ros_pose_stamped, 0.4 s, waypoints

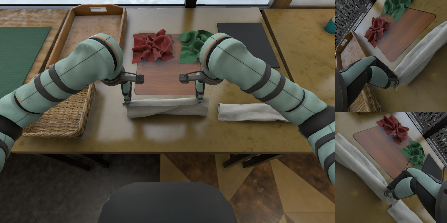R 445 -99 96, -37 0 -93, 93 0 -37, 0, tips 10 31 105, 15 42 105, 3 42 105. L 442 126 96, -37 0 -93, -93 0 37, 0, tips 12 -30 105, 15 -40 105, 4 -40 105. Base. Head 0 52. Camera 162 0 542, 46 0 -89, 0 -100 0
right_pose: {position: {x: 0.4453, y: -0.0988, z: 0.0957}, orientation: {x: -0.693, y: -0.696, z: 0.132, w: 0.133}}
right_gripper: {position: 0.0000}
right_thumb: {thumb_x: 0.0104, thumb_y: 0.0314, thumb_z: 0.1050}
right_index: {index_x: 0.0150, index_y: 0.0422, index_z: 0.1053}
right_middle: {middle_x: 0.0030, middle_y: 0.0415, middle_z: 0.1055}
left_pose: {position: {x: 0.4418, y: 0.1260, z: 0.0961}, orientation: {x: 0.694, y: -0.694, z: -0.134, w: 0.134}}
left_gripper: {position: 0.0000}
left_thumb: {thumb_x: 0.0122, thumb_y: -0.0302, thumb_z: 0.1051}
left_index: {index_x: 0.0154, index_y: -0.0402, index_z: 0.1046}
left_middle: {middle_x: 0.0039, middle_y: -0.0397, middle_z: 0.1051}
base: {forward: 0.0000, left: 0.0000, turn_left: 0.000}
head: {pan: 0.000, tilt: 0.899}

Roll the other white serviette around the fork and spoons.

right_pose: {position: {x: 0.4713, y: -0.0987, z: 0.0981}, orientation: {x: -0.687, y: -0.690, z: 0.160, w: 0.160}}
right_gripper: {position: 0.0001}
right_thumb: {thumb_x: 0.0143, thumb_y: 0.0482, thumb_z: 0.0994}
right_index: {index_x: 0.0166, index_y: 0.0309, index_z: 0.1007}
right_middle: {middle_x: 0.0041, middle_y: 0.0368, middle_z: 0.1030}
left_pose: {position: {x: 0.4698, y: 0.1258, z: 0.0976}, orientation: {x: 0.688, y: -0.689, z: -0.160, w: 0.159}}
left_thumb: {thumb_x: 0.0144, thumb_y: -0.0467, thumb_z: 0.0991}
left_index: {index_x: 0.0163, index_y: -0.0305, index_z: 0.1003}
left_middle: {middle_x: 0.0041, middle_y: -0.0358, middle_z: 0.1033}
base: {forward: 0.0001, left: 0.0000, turn_left: 0.000}
head: {pan: -0.001, tilt: 0.899}
